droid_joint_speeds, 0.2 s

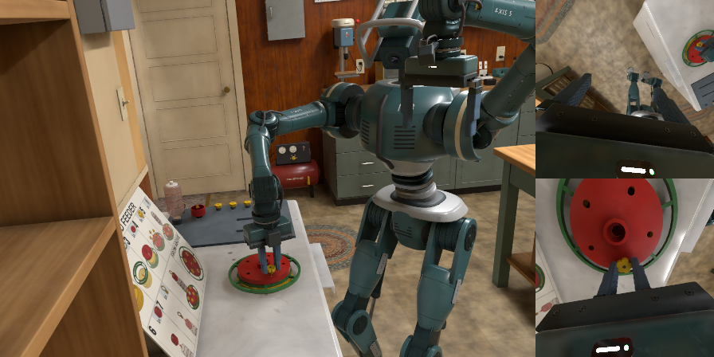R joints 92 10 -110 63 -79 74 -18, 553 -46 64, 0 0 -100, -94 34 0, 24. L joints -22 142 39 78 135 -103 22, 435 318 444, 0 0 -100, 0 -100 0, 110. Torso joints 421. Base. Camera 1187 716 653, -61 -72 -34, -74 67 -8

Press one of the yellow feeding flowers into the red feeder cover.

[-0.06, -0.01, -0.02, -0.04, -0.03, -0.04, -0.01, 1.00, 0.00, 0.00, 0.00, 0.00, 0.00, 0.00, 0.00, 0.00, 0.000, 0.000, 0.000, 0.00]
